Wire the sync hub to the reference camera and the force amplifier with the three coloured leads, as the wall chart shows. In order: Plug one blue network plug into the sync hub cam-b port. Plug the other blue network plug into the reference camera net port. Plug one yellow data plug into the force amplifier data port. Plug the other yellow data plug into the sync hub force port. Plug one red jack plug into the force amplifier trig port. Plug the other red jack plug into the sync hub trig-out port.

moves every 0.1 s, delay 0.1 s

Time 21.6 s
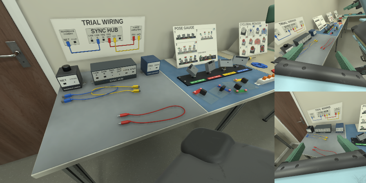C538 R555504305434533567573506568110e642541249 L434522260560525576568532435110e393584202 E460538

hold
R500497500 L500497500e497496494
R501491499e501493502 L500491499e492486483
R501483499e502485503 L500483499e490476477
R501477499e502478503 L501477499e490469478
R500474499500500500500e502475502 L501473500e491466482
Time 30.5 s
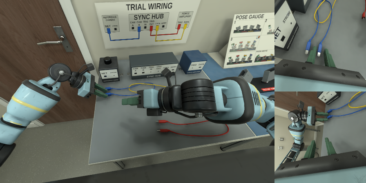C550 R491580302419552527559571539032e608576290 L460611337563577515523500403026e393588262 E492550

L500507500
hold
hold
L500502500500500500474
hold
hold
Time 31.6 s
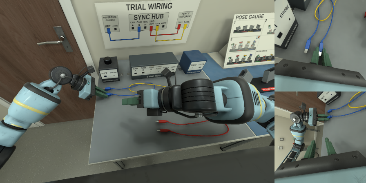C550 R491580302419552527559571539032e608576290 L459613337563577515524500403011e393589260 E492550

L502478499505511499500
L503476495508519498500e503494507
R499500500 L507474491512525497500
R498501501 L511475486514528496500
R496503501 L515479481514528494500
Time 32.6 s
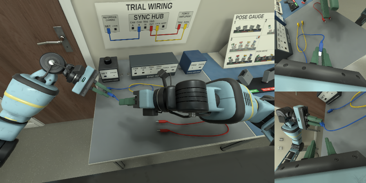C550 R488582304419552527559571539032e606578290 L470593321577563489452546425011e395587264 E492550

R495504502 L516490478515522490500
R496503502 L513491481513518491500
R496502502 L510493486509513493500
R497501501 L507495491506508495500
L504497495503505497500
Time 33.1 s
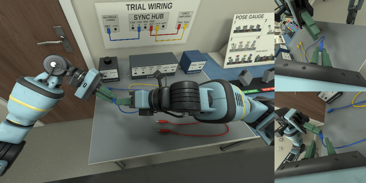C550 R485584305419552527559571539032e603580291 L478588312580555477441568458011e398590264 E492550

R500501500 L502499497
L501500499501501500500
L500500499
hold
hold
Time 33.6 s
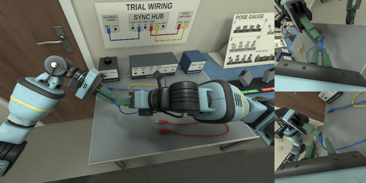C550 R485584305419552527559571539032e602580291 L478587310580555476440571462011e399591264 E492550

R497502501
R494505502501500500500
R491508502e493503502
R490508502
R491506503500500501500
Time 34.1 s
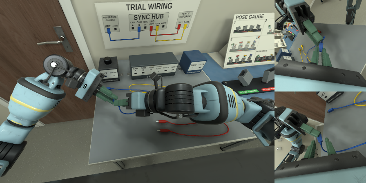C550 R482587305419552527559571539032e600581292 L478587310580555476440571462011e399591264 E492550

R493505502
R495503501
hold
R499501501
R500500501500500500468
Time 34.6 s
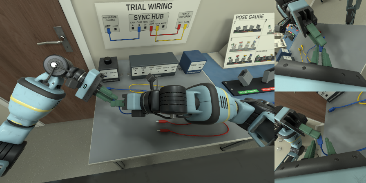C550 R480589306419552527558571539032e598583292 L478588310580555476441571462011e399591264 E492550

hold
hold
hold
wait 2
L500500500500500500517
hold
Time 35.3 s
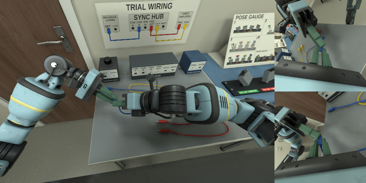C550 R479589306419552527558571539015e597583292 L478588310580555476441571461011e399591264 E492550

hold
hold
L497498501
L490494503
L485490505498497501500
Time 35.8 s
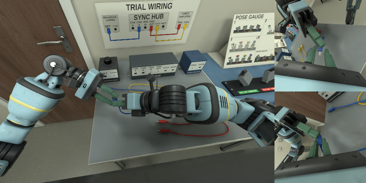C550 R479589306419552527558571539015e597583292 L477587311580555476441571462028e398591264 E492550

L483489506493492504500
R503501503501501498500 L485492504489485508500
R508502510502502496500 L489496502485479511500
R515503519504505492500 L494500499482475511500
R522505528505508488500 L499504497481473510500
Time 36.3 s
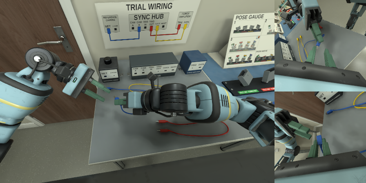C550 R482589309422554530562568539015e598582292 L470583313578561485446554435028e392586263 E492550

R528507535507510484500e506482507 L503507495482472509500
R534508542508512481500e505479509 L505507495483471509500e494501494
R538507545508513479500e502479509 L505507496483471507500
R538507545508513479500e499482509 L505507497483470506500
R536509545508512478500e495485509 L504506497485472505500
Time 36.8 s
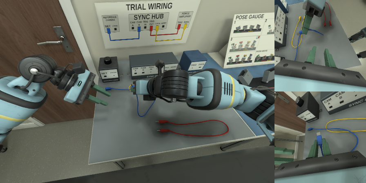C550 R499593330450570552587539531015e600573296 L472586310571571503484520403028e388585259 E492550

R533516544507512477500e489489509 L503505497487475503500
R523519539506511480500e483494510 L503503498490480502500
R511522531505509484500 L502504499494486501500
R503520523503506489500 L502503499496492500500
R499511517502503494500 L501501499498496500500
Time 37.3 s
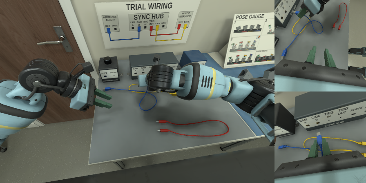C550 R511602350487574566599503516015e594568300 L473589309564575514520501402028e387585258 E492550

R498505511
R499502506
L500500500500500500500
hold
R499500500
hold
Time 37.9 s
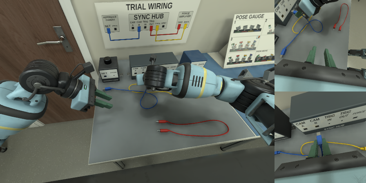C550 R510604355491574567599500514015e590569302 L474589309564576515523500403028e387586258 E492550

R500500500
R500500502
R499500506499501501500
R498500510
R498500512
R498500510
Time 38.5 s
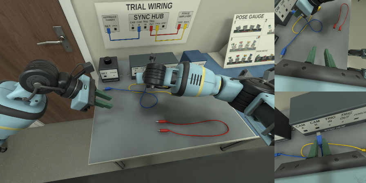C550 R510604357491575566599501513015e589569302 L474589309564576515523500403028e387586258 E492550

R499500507
R500500504
R500500503
R499500504
R499500505
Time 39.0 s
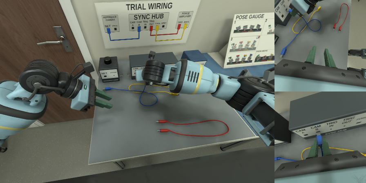C550 R509604361490574566599501513015e588569303 L474589309564576515523500403028e387586258 E492550

R500500504
L500500500
R500501503
hold
R500501502500500500500
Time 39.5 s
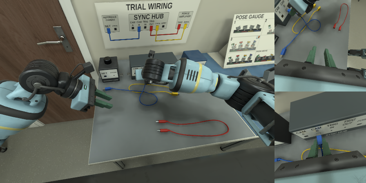C550 R509604362490575566599501514015e587568303 L474589309564576515523500403028e387586258 E492550

R500500502
R500500504
R499500506
R499500507
R499500509
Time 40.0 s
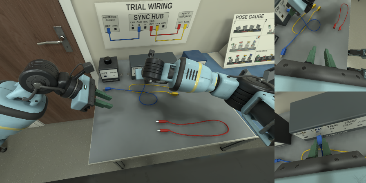C550 R509604363490575565599501514015e587568303 L474589309564576515523500403028e387586258 E492550

R499500510
R499500510
R499500507
R500500506
R500500504
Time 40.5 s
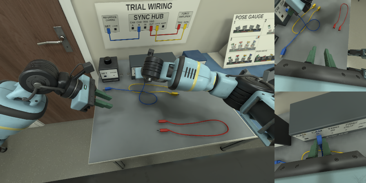C550 R509604365490575565599501514015e586568304 L474589309564576515523500403028e387586258 E492550

R500500501
R500500499
R500500498
hold
hold
R500500498500500500513 L497501506500499500518
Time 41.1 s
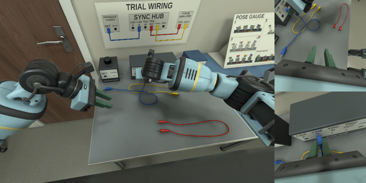C550 R509604364490575566599501514015e587568303 L474589309564576515523500403028e387586258 E492550

R500499498 L494503515
R501494493 L490506525500499500500
R502489489499499501500 L486508532500498501500
R500483482498496503500 L483509540500498501500
R495479476496493506500e514490498 L481510545500498501500
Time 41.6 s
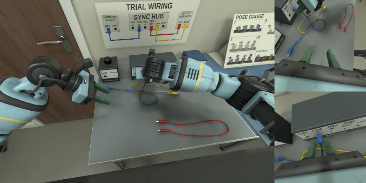C550 R509602361489575565599501514028e588568303 L470591319563576516524500403046e388585260 E492550

R488479470493489509500 L480512547500497501500
R481482465491485512504 L480513546500497501500
R475487463490483513500 L483517538
R472489463491483514500 L488520528501498500500
R470490463491483514500 L493519516501498500500
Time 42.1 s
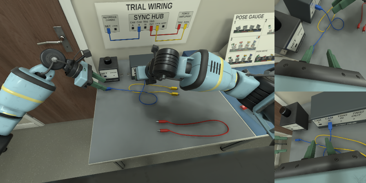C550 R502592345463578551592521534032e595566301 L459598342562577517528499404046e393582267 E492550

R470490463491483514500 L496515507
R470489463491483515500 L499509503
R471490462491483515500e499509497 L500505501
R471489462492483515500
R472489463492484514500 L500501500
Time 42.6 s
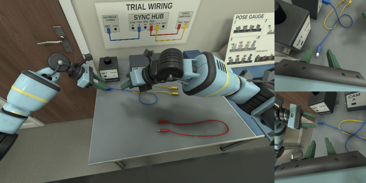C550 R486586325432570522568550553032e596570299 L457605346562576519529500404046e395583267 E492550

R475490467493485513500
R480491473494488511500
R486494480496491508500
R490496486497494506500
R494498492
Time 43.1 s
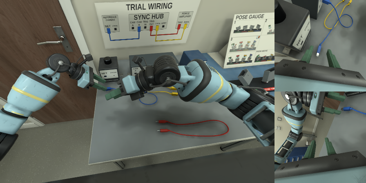C550 R474581308416554496541568560032e592576298 L457605346562577519529500404046e395583267 E492550

R497499496499499501500
R499499498
hold
hold
hold
L500504500500500500481
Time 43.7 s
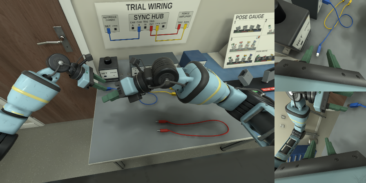C550 R473580306415552493538571560032e591578298 L458605346562576519529500404046e395583267 E492550

L500509501
L500514501
L500515501
L500513501
L500510500
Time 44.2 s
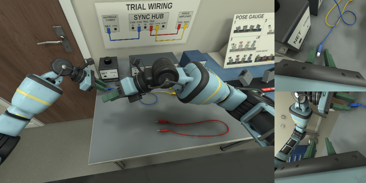C550 R473580306415552493538571560032e591578298 L458611347562576519529500404027e396585266 E492550

L500507500
hold
L500501500
L500500500500500500473
hold
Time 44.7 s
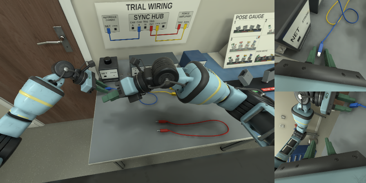C550 R473580306415552493538571560032e591578298 L458613347562576519529500404027e396586266 E492550

hold
hold
hold
hold
L500493500
R499500500 L500484499502502500500
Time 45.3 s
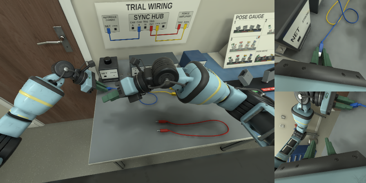C550 R473580306415552493538571560032e591578298 L458613347562576519529500404011e396586266 E492550

L500474496507509499500
R498501500 L501469491511516498500
R496503499 L501469480516521497500
R495504499 L500473468519523497500
R494504498 L500479459521524496500
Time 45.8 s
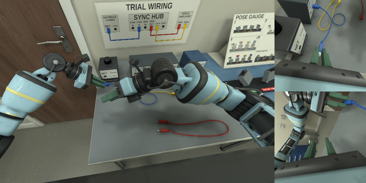C550 R472581306415552493538571560032e590578298 L458600342567572518510515402011e392583264 E492550

R494504498 L501483456521523496500
R493505498 L501486455521523496500e483511469
R493505499 L500487456522522495500
R494504499 L500488460520519495500
R496504499 L500490466517516496500
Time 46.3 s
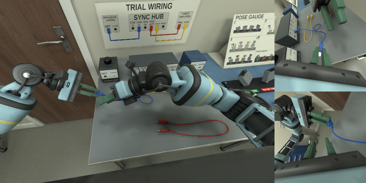C550 R468584305415552493538571560032e587580298 L458591320578561515473554420011e382588249 E492550

R497502499 L500493476513511497500
R498502500 L501496485508507498500
L500497491504504499500
R499501500 L500498495502502500500
hold
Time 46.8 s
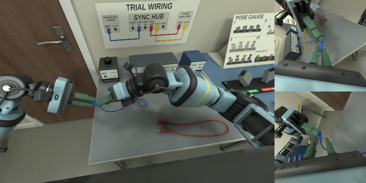C550 R467585305415552493538571560032e586580298 L458587308583554512463570439011e378590240 E492550

hold
hold
R497501499500499501500
R493503498499499501500
R489505498498500501500
R488506498498500500500
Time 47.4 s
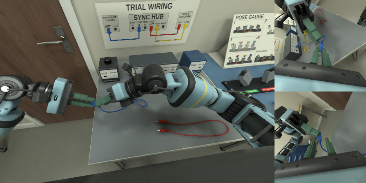C550 R465585305414551492537571560032e585581298 L458587308583555512462570440011e378589240 E492550

R489505499
R492504499
R495502500
R498501500
hold
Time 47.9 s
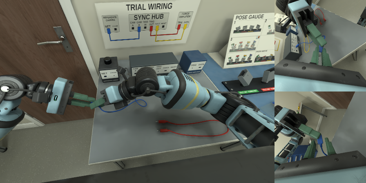C550 R460588304414551491537572558032e580583299 L458587308583555512463570440011e378589240 E492550

R500500500500500500468
hold
hold
hold
hold
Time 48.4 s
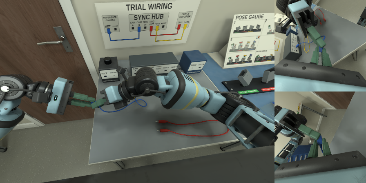C550 R460588304414551491537572558015e580583299 L458587308583555512462570440011e378589240 E492550

hold
L500500500500500500517
hold
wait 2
L497498500
L491494499
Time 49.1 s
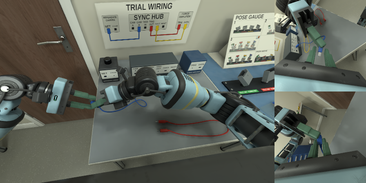C550 R460588304414551491537572558015e580583299 L458587308583555512462570440028e378589240 E492550

L485491498497498500500
L482491497492495501500
R500501503501501499500 L483493497486490503500
R499502508502504497500 L486496498480484504500
R498504514503507494500 L488500498477480504500
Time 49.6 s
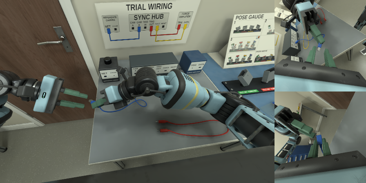C550 R460588305415551492537572559015e580583299 L451583307581557512467562429028e374585238 E492550

R497505519505510492500e491488509 L489503498476479505500
R497506524507512489500 L490506498476478505500
R497507528509515487500 L492509498477478504500
R497506531509516486500 L494510498479479504500
R497506531509517486500 L496509498482481503500
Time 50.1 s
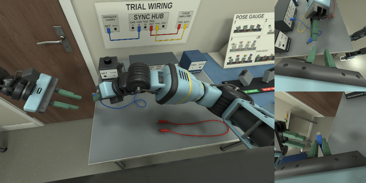C550 R459591315425565513559558556015e574577303 L445585305571569514497523403028e369578237 E492550

R498506531510517486500 L498507499487484503500
R498507530510517486500 L499505499491489502500
R499508530510516486500 L499503500495493501500
R499509529510516486500e469485502 L499502500497496501500
R500512527510517486500e468487500 L500501500
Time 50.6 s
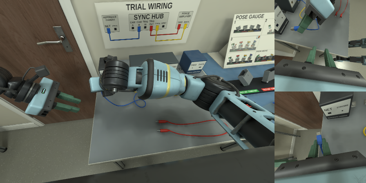C550 R457595332452576545586530541015e559569306 L444588305564575515522501402028e369577237 E492550

R501515524510517487500
R502517520509515488500e469493496
R502515517507512490500e473488497
R501511515505508493500e480489498
R500507513503504497500e489495498
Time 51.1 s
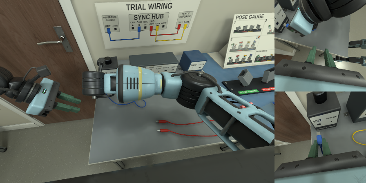C550 R458603344485574566598504518015e542564305 L444589305563576515523500403028e369576238 E492550

R499503510501501499500
R499501506
R500501503
hold
hold
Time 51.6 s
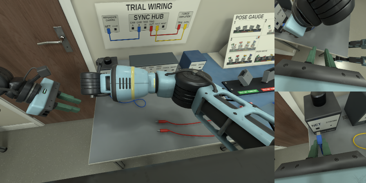C550 R457605349490572568599500514015e539562304 L444589305563576515523500403028e369577238 E492550

hold
R499501503
R499501506499500501500
R499501506
R500500506
R499500505
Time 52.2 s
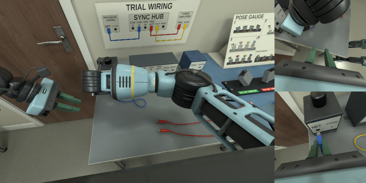C550 R457605351489573568599501514015e539562304 L444589305563576515523500403028e369577238 E492550

R499500504
R499500503
R499500503
R499500505
R500500505
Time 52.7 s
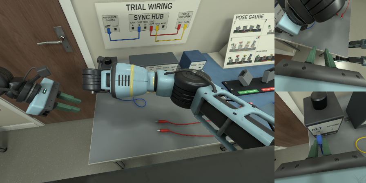C550 R457605353489573568599501514015e538562304 L444589305563576515523500403028e369577238 E492550

R500499504
hold
hold
R500500505
R499500507
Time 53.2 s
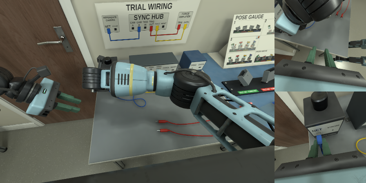C550 R456605354489573567599501514015e538562304 L444589305563576515523500403028e369577238 E492550

R499500507
R499500508
R499500510
R499500511501500500500
hold
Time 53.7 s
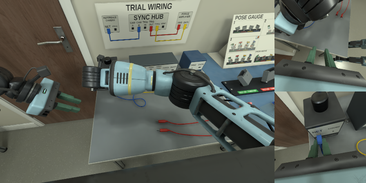C550 R456605356490574567599501514015e537562304 L444589305563576515523500403028e369577238 E492550

hold
R500500504
R500500502
R500500500
R501500498
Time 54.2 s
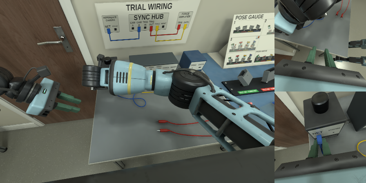C550 R456605356490574567599501514015e537562304 L444589305563576515523500403028e369577238 E492550

hold
hold
R500500498500500500513
hold
hold
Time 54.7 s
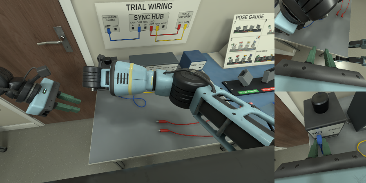C550 R456605356489573567599501514022e537562304 L444589305563576515523500403028e369577238 E492550

hold
R500499499
R501494495
R502488489
R502480482500497500500
